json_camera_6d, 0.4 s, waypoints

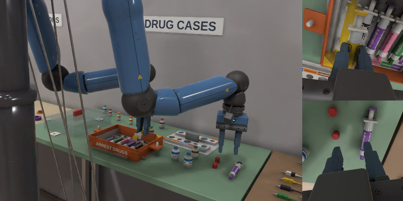R 254 160 970, -5 97 24, 97 10 -20, 38. L -31 117 1115, -4 97 24, -90 -14 41, 17. Base. Camera 449, 5 -97 -23
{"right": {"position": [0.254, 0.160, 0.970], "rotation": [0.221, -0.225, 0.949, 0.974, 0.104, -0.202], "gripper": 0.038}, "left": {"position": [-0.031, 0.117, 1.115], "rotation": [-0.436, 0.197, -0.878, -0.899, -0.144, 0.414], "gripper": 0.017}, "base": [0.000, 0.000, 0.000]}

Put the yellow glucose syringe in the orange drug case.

{"right": {"position": [0.283, 0.174, 0.959], "rotation": [0.484, -0.183, 0.855, 0.873, 0.158, -0.461], "gripper": 0.037}, "left": {"position": [-0.026, 0.150, 1.098], "rotation": [-0.520, 0.179, -0.835, -0.853, -0.163, 0.497], "gripper": 0.011}, "base": [0.000, 0.000, 0.000]}
